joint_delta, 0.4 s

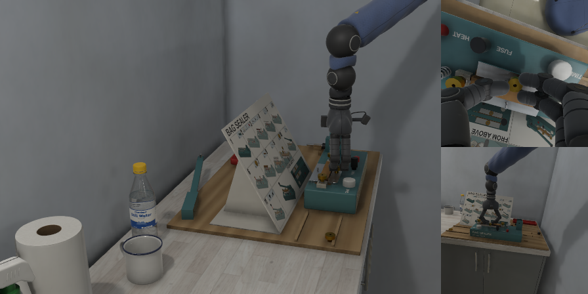R joints 108 44 -125 117 -65 0 40, 663 -263 101, 1 -1 -100, -50 87 -1, 12, tips 0 -19 159, 15 15 161, -15 15 160. Torso joints 833. Base. Camera 119 1112 657, 54 -78 -32, -83 -56 -3

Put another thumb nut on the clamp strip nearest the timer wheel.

R500501500500500501499509t500496500i500506500m500506500 B500500500
